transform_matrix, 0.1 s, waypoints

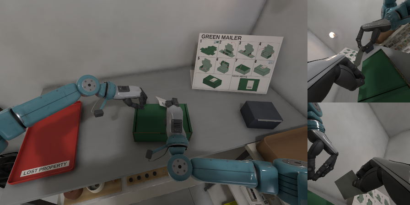R 489 -55 996, 90 6 -42, 43 -11 90, 0, tips 16 40 123, 21 51 123, 5 47 119. L 525 51 951, 12 -35 -93, -28 88 -37, 0, tips 13 -39 123, 21 -48 125, 4 -49 124. Base. Head 0 48. Camera 131 0 1411, 67 0 -74, 0 -100 0
right matrix: -0.012 0.429 0.903 0.489 0.992 -0.108 0.065 -0.055 0.125 0.897 -0.424 0.996; gripper: 0.000; thumb: 0.016 0.040 0.123; index: 0.021 0.051 0.123; middle: 0.005 0.047 0.119
left matrix: -0.953 -0.280 0.116 0.525 -0.303 0.885 -0.355 0.051 -0.003 -0.373 -0.928 0.951; gripper: 0.000; thumb: 0.013 -0.039 0.123; index: 0.021 -0.048 0.125; middle: 0.004 -0.049 0.124
base: 0.000 0.000 0.000
head: 0.002 0.836

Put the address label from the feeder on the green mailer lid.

right matrix: -0.029 0.429 0.903 0.489 0.997 -0.053 0.057 -0.054 0.073 0.902 -0.426 0.995; thumb: 0.015 0.061 0.114; index: 0.020 0.043 0.120; middle: 0.005 0.041 0.116
left matrix: -0.950 -0.288 0.119 0.525 -0.311 0.882 -0.353 0.049 -0.003 -0.372 -0.928 0.951; thumb: 0.014 -0.043 0.122; index: 0.021 -0.049 0.125; middle: 0.004 -0.050 0.125
